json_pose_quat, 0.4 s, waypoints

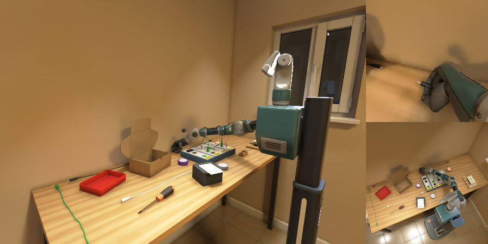R 751 21 -2, 3 54 -84, 100 -7 0, 0, tips 18 37 105, 18 59 107, 6 43 68, -10 40 61, -21 40 55. Base. Camera -202 918 453, 68 -71 -16, -72 -70 2
{"arm": {"position": [0.751, 0.021, -0.002], "rotation": [0.195, -0.701, -0.655, -0.205], "gripper": 0.000, "thumb": [0.018, 0.037, 0.105], "index": [0.018, 0.059, 0.107], "middle": [0.006, 0.043, 0.068], "ring": [-0.010, 0.040, 0.061], "little": [-0.021, 0.040, 0.055]}, "base": [0.000, 0.000, 0.000]}

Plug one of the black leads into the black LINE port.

{"arm": {"position": [0.751, 0.020, 0.022], "rotation": [0.196, -0.701, -0.654, -0.206], "thumb": [0.018, 0.041, 0.103], "index": [0.019, 0.052, 0.105], "middle": [0.006, 0.043, 0.064], "ring": [-0.010, 0.041, 0.058], "little": [-0.021, 0.041, 0.052]}}
